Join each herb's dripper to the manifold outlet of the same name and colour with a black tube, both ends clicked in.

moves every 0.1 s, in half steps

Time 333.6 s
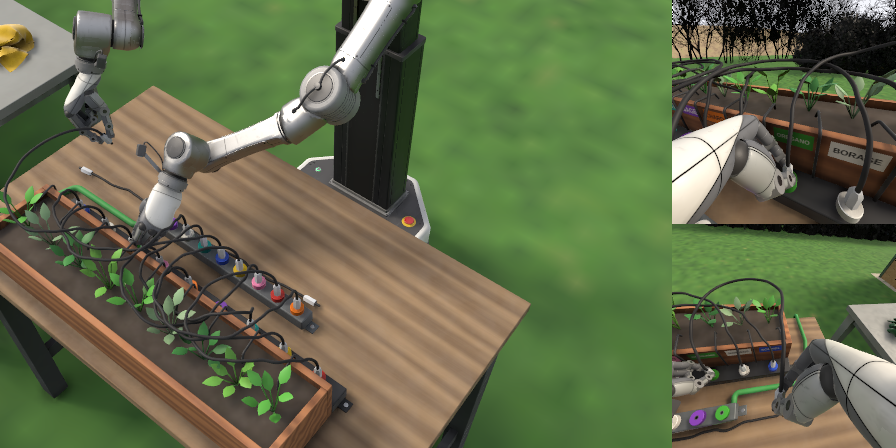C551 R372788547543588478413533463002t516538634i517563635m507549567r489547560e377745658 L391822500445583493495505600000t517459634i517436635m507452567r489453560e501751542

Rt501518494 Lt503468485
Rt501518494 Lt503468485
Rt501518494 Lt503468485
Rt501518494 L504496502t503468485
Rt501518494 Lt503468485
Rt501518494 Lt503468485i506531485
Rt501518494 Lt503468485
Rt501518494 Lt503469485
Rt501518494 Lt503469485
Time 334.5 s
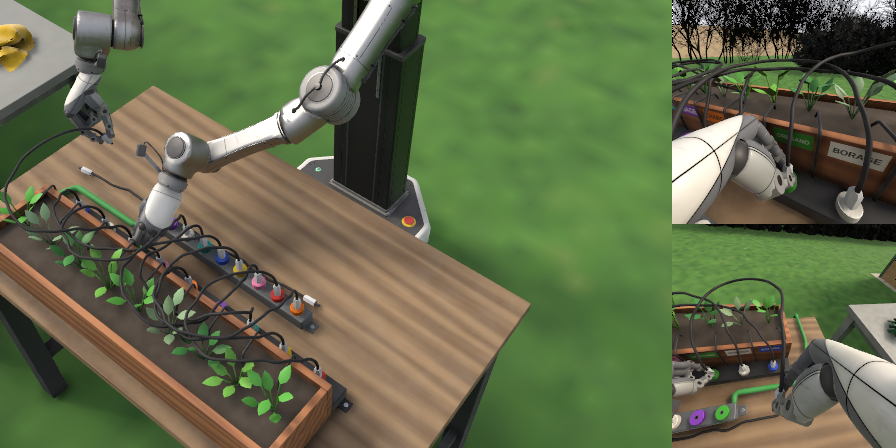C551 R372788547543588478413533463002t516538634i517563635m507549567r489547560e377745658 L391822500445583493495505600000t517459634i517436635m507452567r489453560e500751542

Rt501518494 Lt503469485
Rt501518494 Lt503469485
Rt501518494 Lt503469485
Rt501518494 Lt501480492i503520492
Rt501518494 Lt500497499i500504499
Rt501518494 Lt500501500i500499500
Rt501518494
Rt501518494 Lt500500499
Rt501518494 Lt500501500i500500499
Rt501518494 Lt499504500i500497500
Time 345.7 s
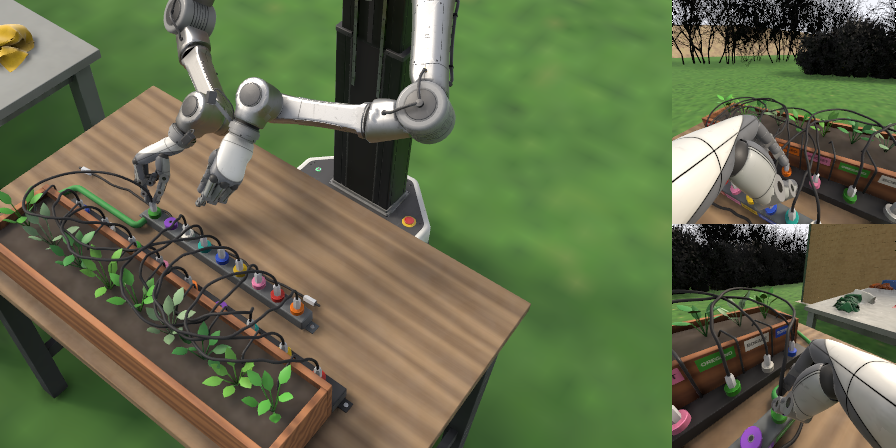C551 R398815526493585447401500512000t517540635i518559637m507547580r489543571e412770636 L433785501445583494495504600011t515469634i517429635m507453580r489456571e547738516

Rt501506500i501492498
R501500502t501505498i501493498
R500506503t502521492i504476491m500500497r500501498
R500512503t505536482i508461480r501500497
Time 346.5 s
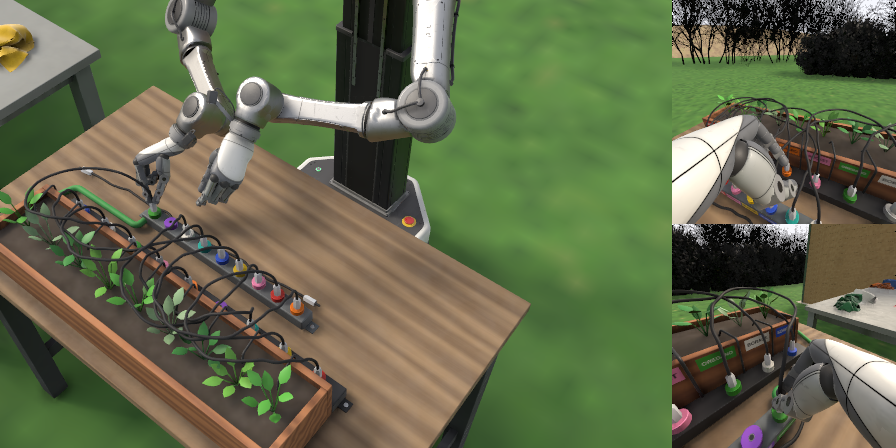C551 R398816526493584447401500512000t517541635i518557636m507547575r489543566e412770636 L433785501445583494495504600011t515469634i517429635m507453580r489456571e547738516

Rt502514496i503485495
Rt501510497i502490496m500500499r500501500
Rt501510497m500500502r500500502
Rt501510497i501488496
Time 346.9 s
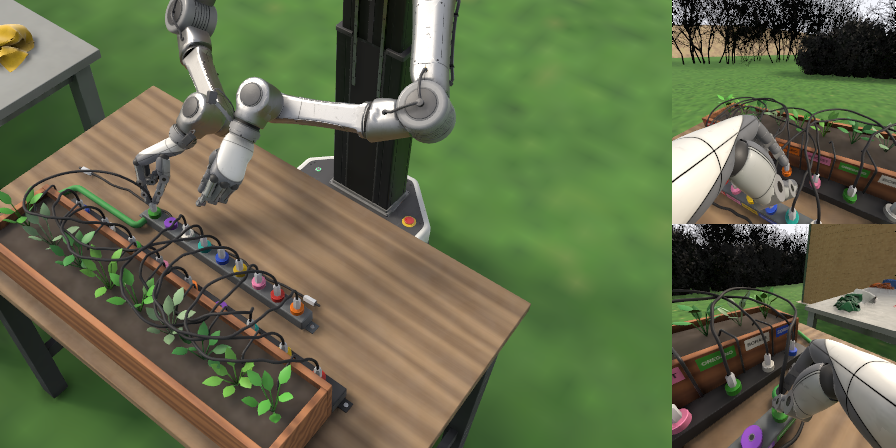C551 R398816526493584447401500512000t517542634i518559636m507547574r489544566e412770636 L433785501445583494495504600011t515469634i517429635m507453580r489456571e546738516

R499516506t501509497m500500502r500500502
R498516507t501509497
R498522507t501510497m500500501e499500498
R498522504t501510497e499498496
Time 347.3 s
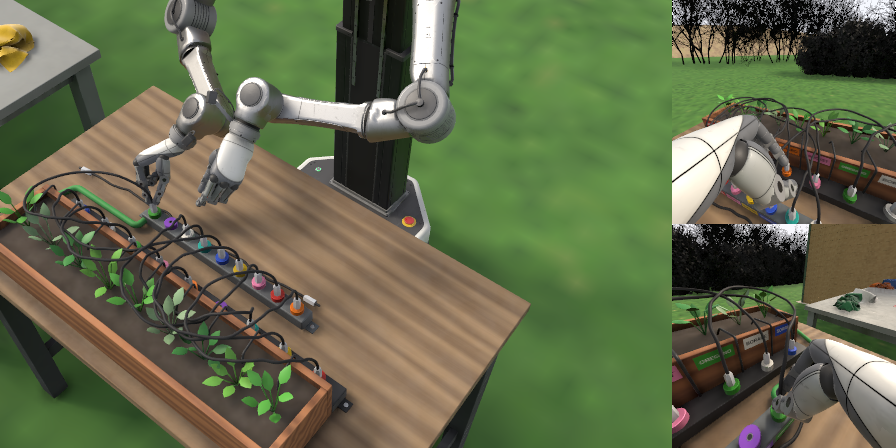C551 R397817526493584447401499512000t517540635i518558636m507547576r489544567e412770637 L433785501445583494495504600011t515469634i517429635m507453580r489456571e546738516

R499524506t501510497
R499530506t501510497
R499532506t501511497
R500532507t501511497
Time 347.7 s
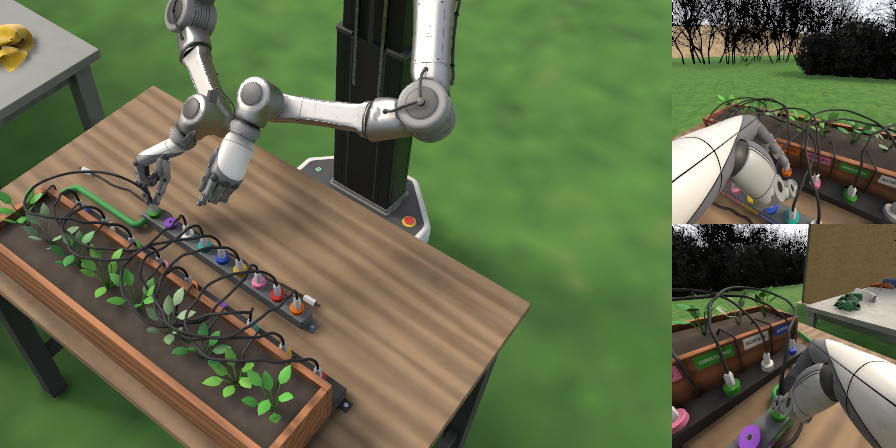C551 R397817526493584446401499512000t517540635i518558636m507547576r489544567e412770637 L434785501445583494495504600011t515469634i517429635m507453580r489456571e546738516

R500534507t501511497
Rt501511497
R500528507
R501522504
hold
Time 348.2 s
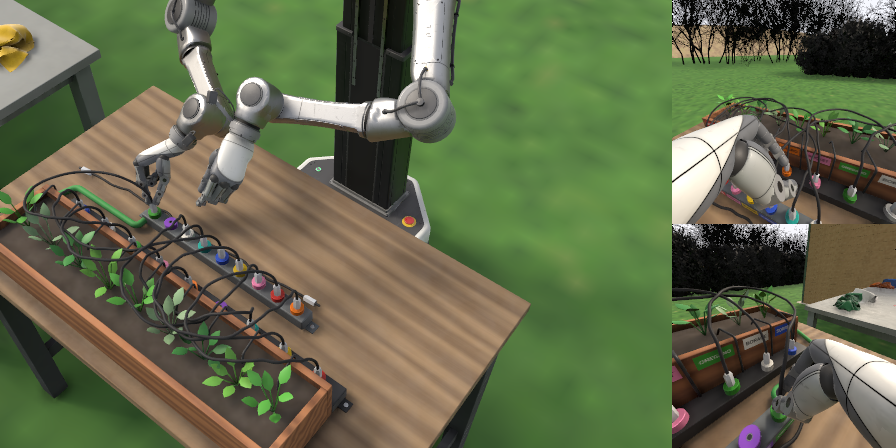C551 R397817526493584446401499512000t517540635i518558636m507547576r489544567e412770637 L433785501445583494495504600011t515469634i517429635m507453580r489456571e546739516

hold
hold
R500510503
R500498500
R500494500t501511497
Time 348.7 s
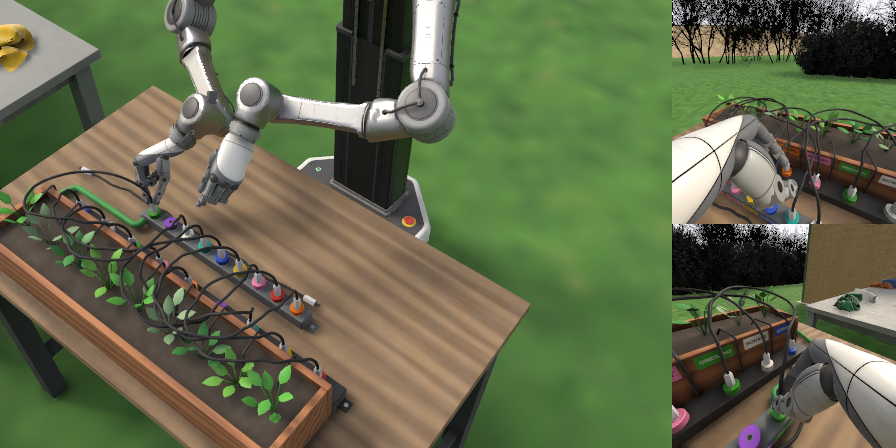C551 R397817526493585447401500512000t517540635i518558636m507547576r489544567e412770636 L433785501445583494495504600011t515469634i517429635m507453580r489456571e546739516

R500492503t501511497
Rt501511497
Rt501512497i502487496
Rt501513496i502486495m500500499
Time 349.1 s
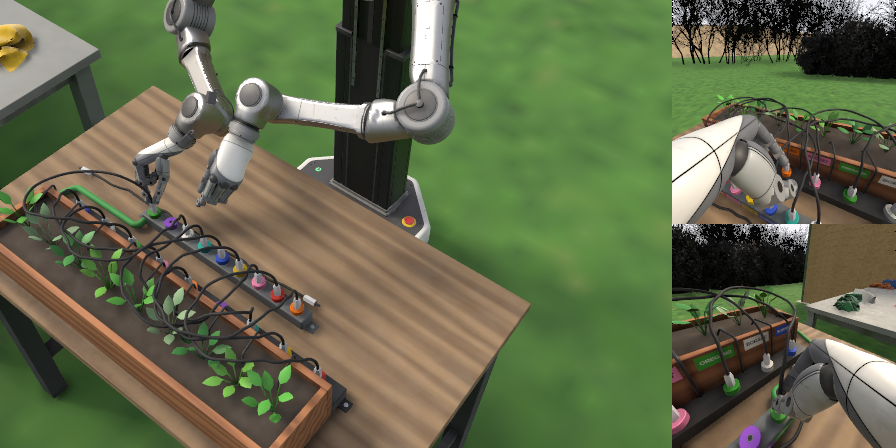C551 R397816526493585448401500512000t517540635i518558636m507547576r489544567e412770637 L433785501445583494495504600011t515469634i517429635m507453580r489456571e547738516

Rt502514496i503485495m500500498r500500498
Rt502516495i503484495m500500497
Rt502517494i503483494m500500497r500501497
Rt502518494i502482493
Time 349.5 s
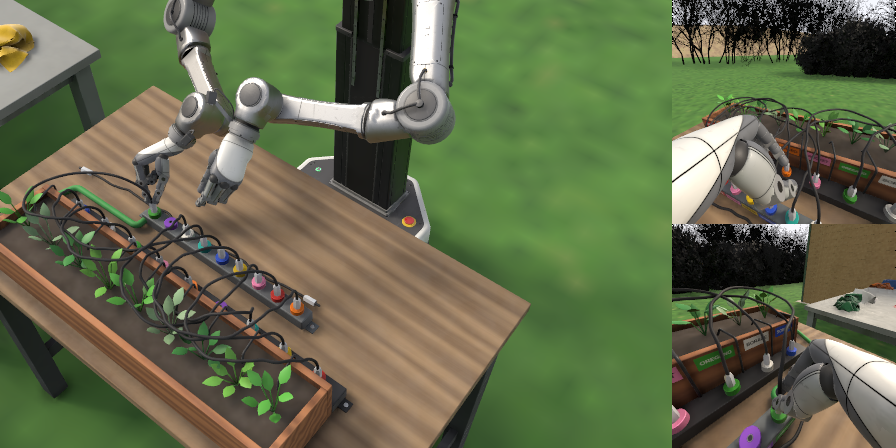C551 R397816526493585448401500512000t517541635i519558636m507547573r489545565e412770636 L433785501445583494495504600011t515469634i517429635m507453580r489456571e547738516

R500496503t502518493i503480492m500500498
Rt502520493i504480492r500500499
Rt502521492i504478491m500501498r500500498
Rt502522492m500501498
Rt502523491i504476490
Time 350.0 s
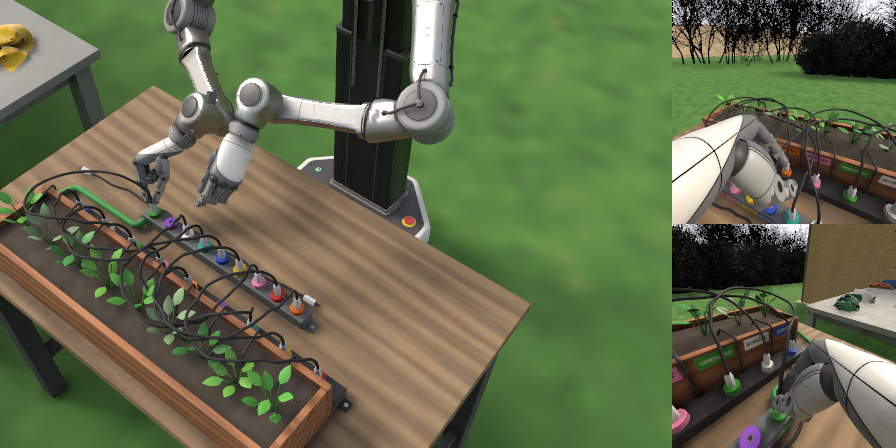C551 R397816526493585448401500512000t517541635i518558636m507548570r489545562e412770636 L433785501445583494495504600011t515469634i517429635m507453580r489456571e547738516

Rt502521492i504478491
R500498503t501511495i501489495m500499503r500499503
Rt499497499i499505499m500499508r500499506
R501498502t499491499i499512499m500498508r500500507
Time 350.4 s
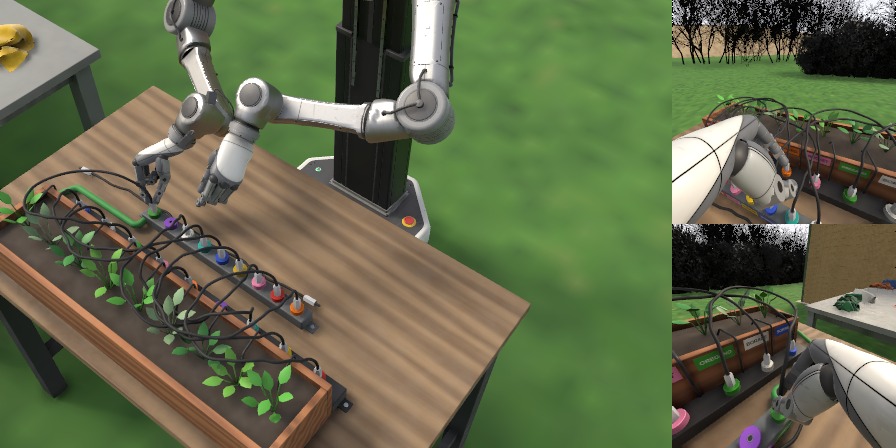C551 R397816526493585448401500512000t517539634i517560636m507547575r489544567e412770636 L433785501445583494495504600011t515469634i517429635m507453580r489456571e547738516

R501494504t498490500i498513499m500498505r500499506
R501490509i499510500m500500502
R502482513t500497500i500503500m500501502
R504466522e484496512
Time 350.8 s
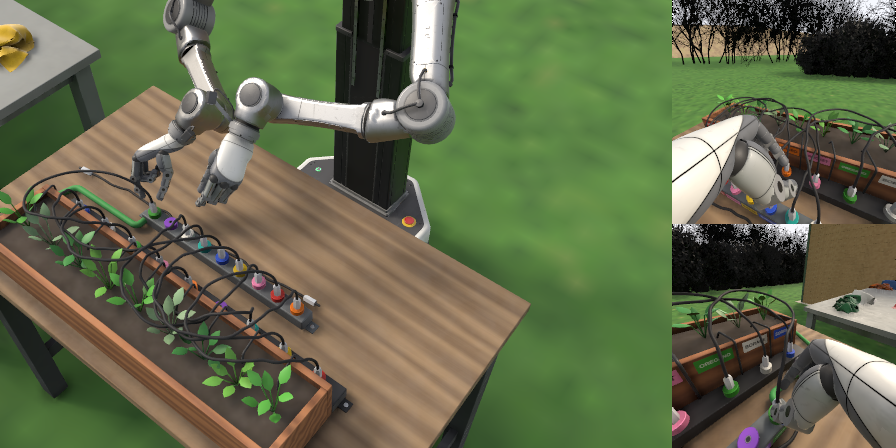C551 R398813528493585448401500512012t515531634i517571635m507547579r490543571e411770637 L433785501445583494495504600011t515469634i517429635m507453580r489456571e547738516

R505448534e475496520
R506430545e473496527
R506418552e475496530
R506412555e476494528
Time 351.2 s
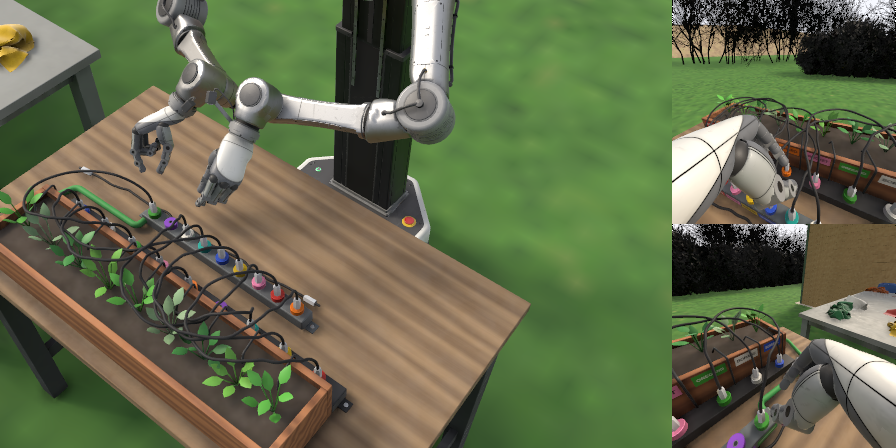C551 R399799537493585447401500512012t515531634i517571635m507547580r490543571e406770644 L433785501445583494495504600011t515469634i517429635m507453580r489456571e547738516

R508418551e479494523
R506434542e485494513
R504454529
R503478515
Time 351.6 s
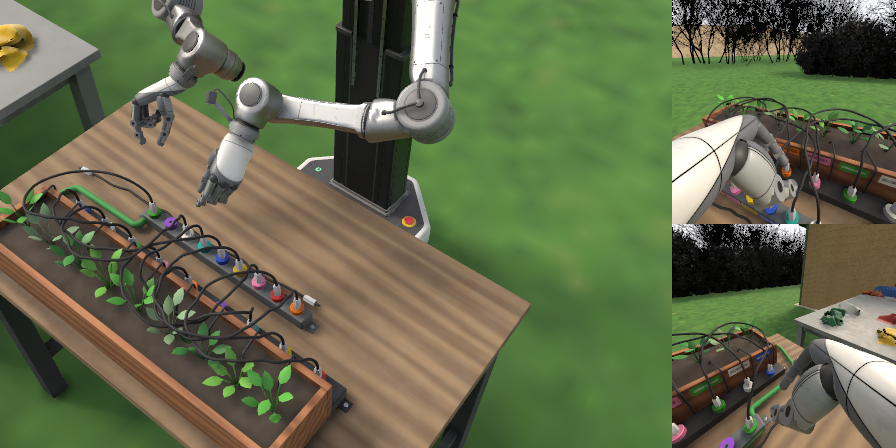C551 R400786544493585447401500512012t515531634i517571635m507547580r490543571e403769648 L433785501445583494495504600011t515469634i517429635m507453580r489456571e547738516

hold
hold
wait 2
Re488490494
R501498502e461468491
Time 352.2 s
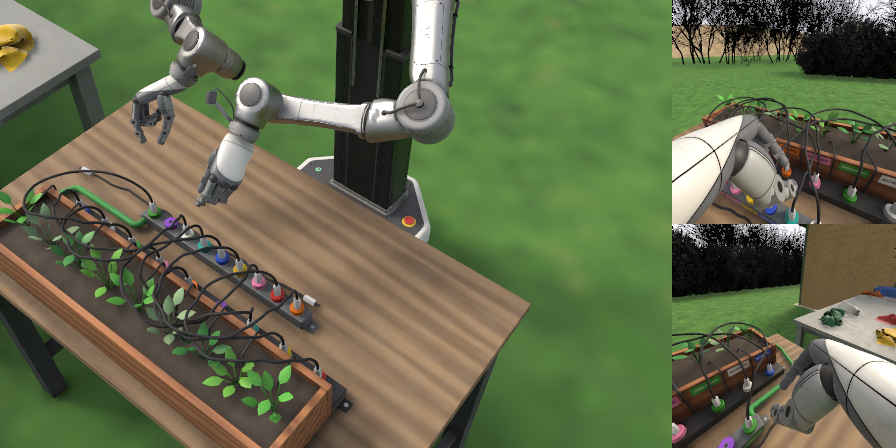C551 R400787544493585447401500512012t515531634i517571635m507547580r490543571e402768648 L433785501445583494495504600011t515469634i517429635m507453580r489456571e547739516

Re442446485
Re437436482
Re444436481
hold
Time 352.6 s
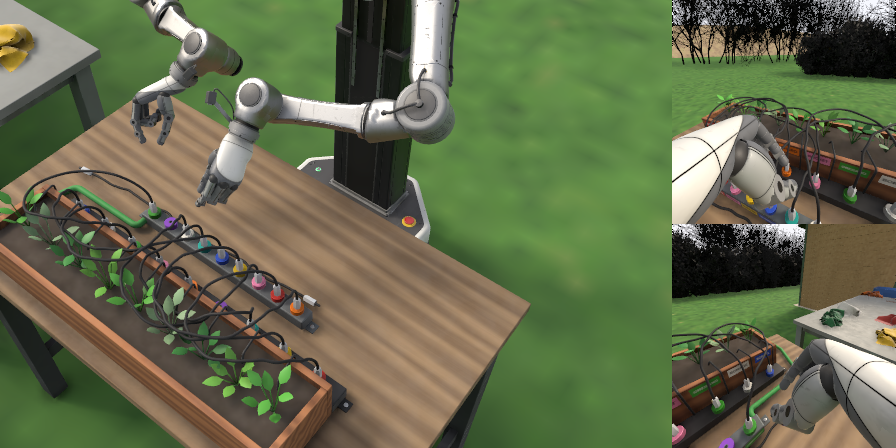C551 R400786544493585447401499512012t515531634i517571635m507547580r490543571e390757645 L433785501445583494495504600011t515469634i517429635m507453580r489456571e547738516

hold
hold
hold
hold
R495502504504498502500t500501500 L506494508498502497500i500501500
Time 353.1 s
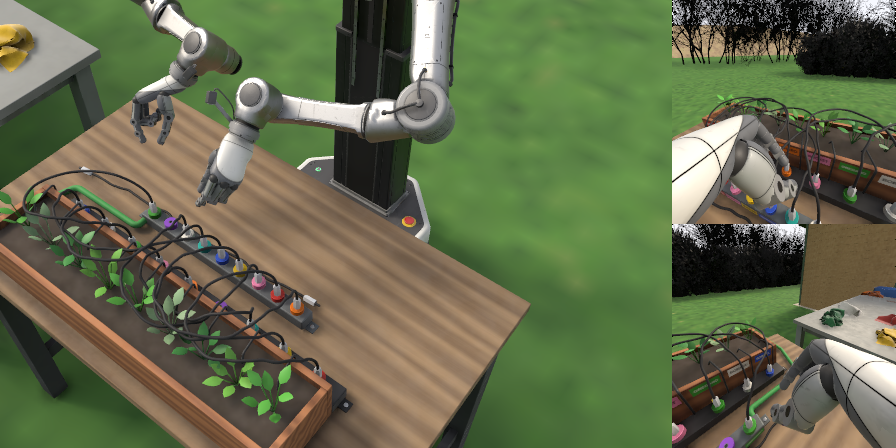C551 R400786544493585447401500512012t515531634i517571635m507547580r490543571e389755645 L433785501445583494495504600011t515469634i517429635m507453580r489456571e547738516

R489504505511494505500t500503500i500498500e486484495 L512490516496504491500t500497500i500503500
R480510507519490509500t501516496i502484496m500500498r500500498e481474491 L522484524493508480500t501487497i502513496m500500498r500500498
R473514507525486514500t500501500i499499500m500500501r499500500 L532482526490510473500t500499500i500501500m499500500r500500501
R470518510531482515500t500506498i500494498m500500499 L541482519489512468500t500494498i501506498m500500499r500500499
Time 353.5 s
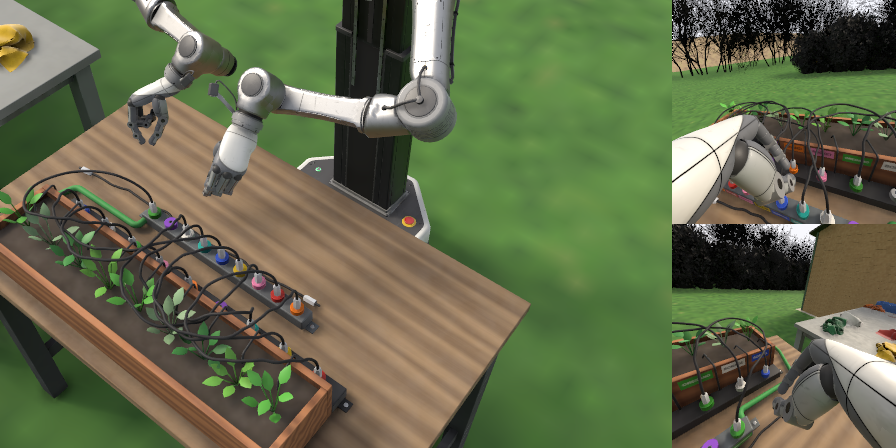C551 R396789546491590458400493505000t517540632i518561633m507547579r489543570e386751644 L438783505455589492501509600000t517461632i518438633m507453579r489456570e547735514

R468518511531480515500t499493502i499507502m500500501r500500501 L551486512490512465500t499506502i499494502m500500501r500500501e505458479
R468520511531480515500 L558488505490512465500e507456480
R470520510532482516500 L559492499488512467500e510460483
R468522511533482515500 L556496496487512465500
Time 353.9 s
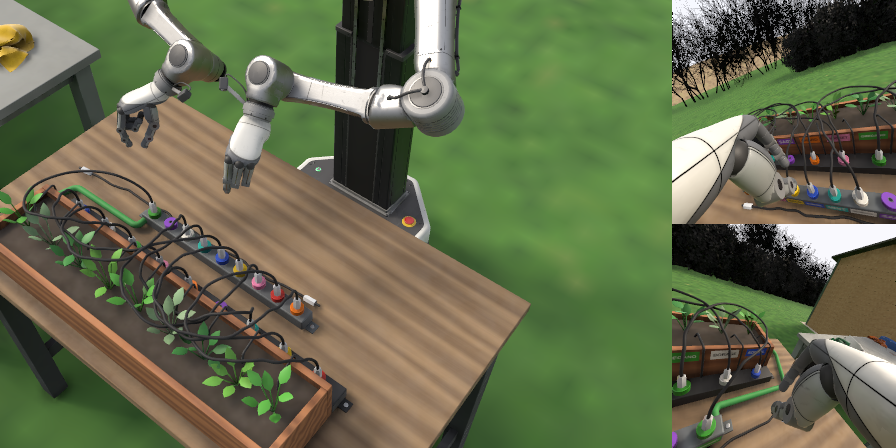C551 R389794548485596478402482489007t516534634i517568635m507547580r489543571e382746642 L450781506476596487513516598008t516467634i517432635m507453580r489456571e549727510

R470522510533482515500 L554500496489512464500i499499500
R468522511531482515500e491472481 L549510492490512465500
R468522511531482515500 L543522484490512465500
R468522511532482516500 L536532479488512467500
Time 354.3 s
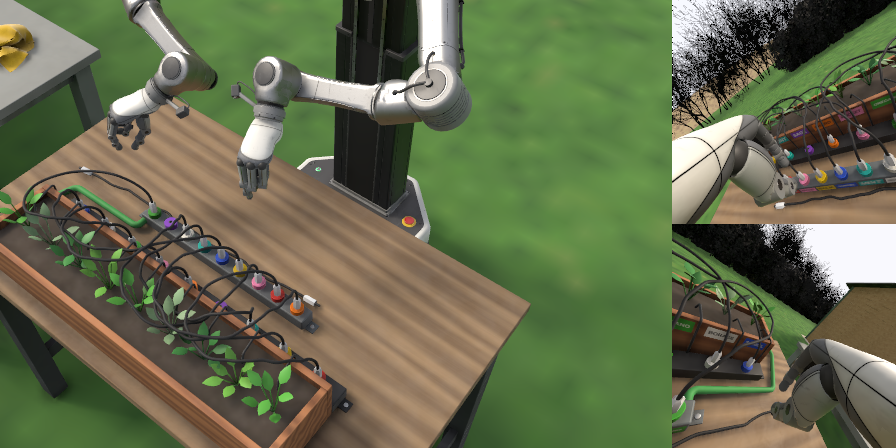C551 R381799551476597498407476471008t516533634i517568635m507547580r489543571e380740639 L461783503499598480526519595009t516467634i516432635m507453580r489456571e550722508

R471524511532480516500 L535538477488512467500
R470522510532480516500 L534542475488514467500
R469524512531482515500 L534542475490514465500e483492497
R471524511531482515500 L534542475488512467500
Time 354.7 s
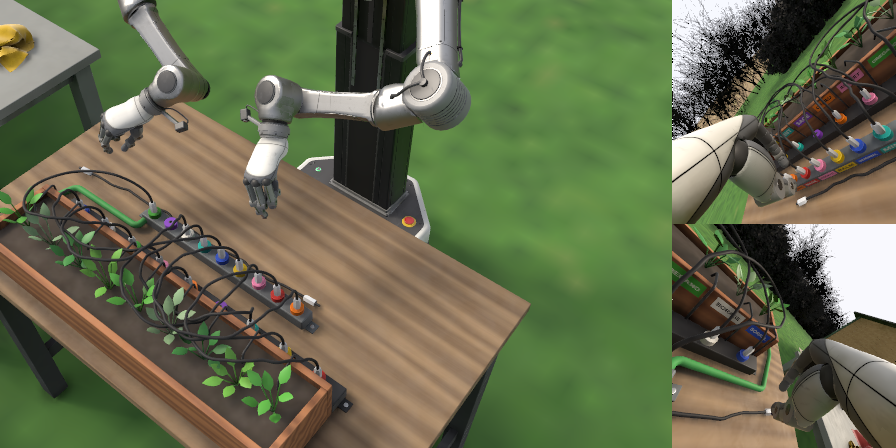C551 R374804554464592516415475453008t516533634i517568635m507547580r489543571e380737636 L469792497520594471539519590009t516467634i516432635m507453580r489456571e549721508

R471524511531482515500e504486478 L534540475488512467500
R471524511531482515500e504486478 L534542478488512467500
R471524511532482516500 L535542477488512467500
R471526514533482515500 L534544475488512467500
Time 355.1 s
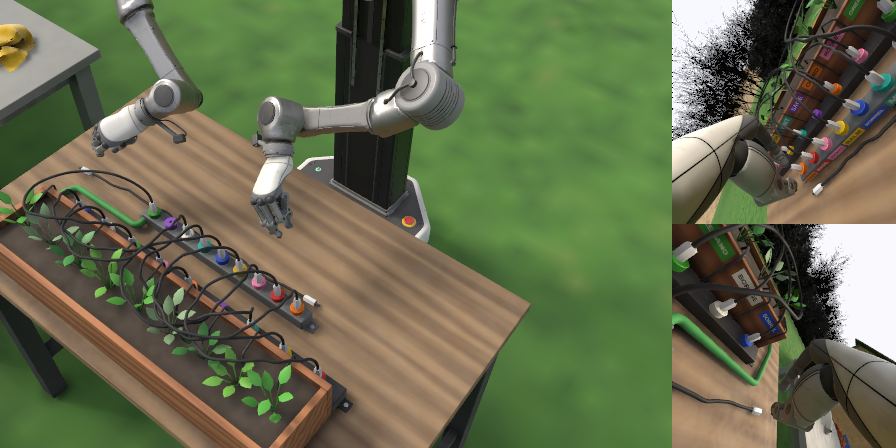C551 R368810556451582531425479437008t516533634i517568635m507547580r489543571e380735632 L476801491539583461551516584009t516467634i516432635m507453580r489456571e546722509

R469524512531482515500 L530544473488512467500
R469526512531480515500 L526544471488512467500
R471528514532480516500 L524544468488512467500e469514508
R469528515531482515500 L517544465489514468500e463516510
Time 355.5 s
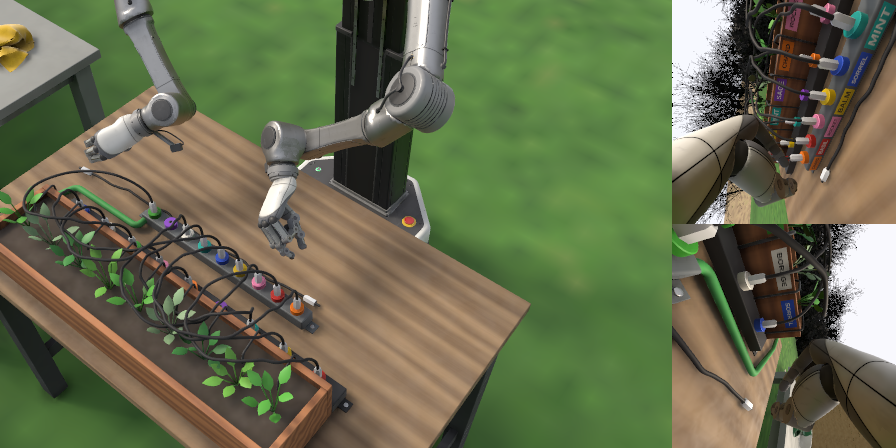C551 R360815559437567541437488423008t516533634i517568635m507547580r489543571e382735629 L483810484554568450562509578009t516467634i516432635m507453580r489456571e541725510

R469526515531482515500 L511544465489514468500e461522514
R471524514531482515500 L510544463489512468500e460528517
R475522513528484514500 L507542465489510471500
R481518511520488510500 L506530474492508479500
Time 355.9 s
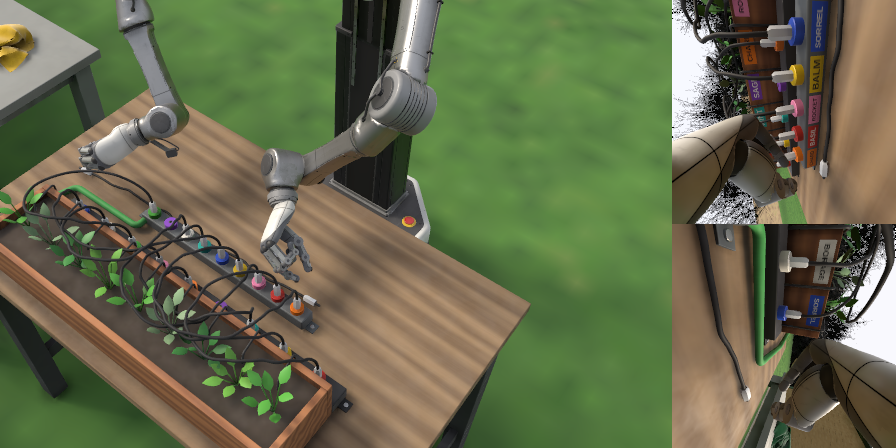C551 R353820562426549545448499415008t516533634i517568635m507547580r489543571e384737626 L485819475563550440569500572009t516467634i516432635m507453580r489456571e533730513

R488512507514492505500 L503518483495506486500
R494504505507496502500 L502508493498504494500
hold
hold
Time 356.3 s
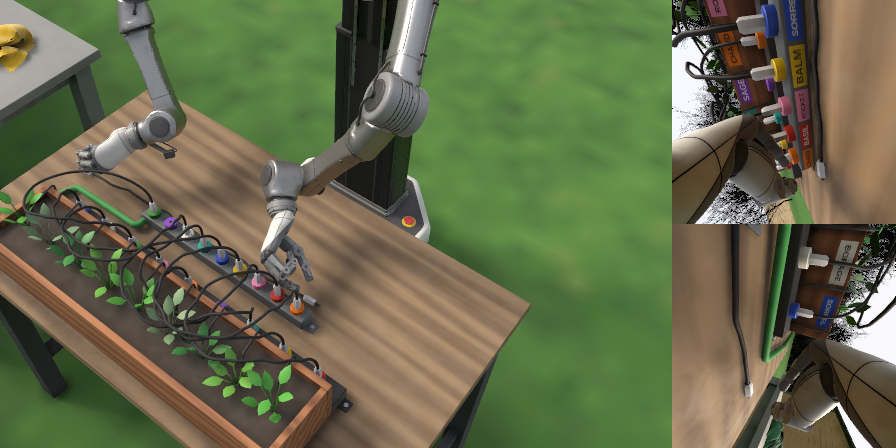C551 R351822563423544545451504413008t516533634i517568635m507547580r489543571e385738626 L485822473564544437571497570009t516467634i516432635m507453580r489456571e531732515

hold
R498512504 L514528495
R493526508 L525554490500502500500
R491534509500498500500e516520495 L521556492e495536521
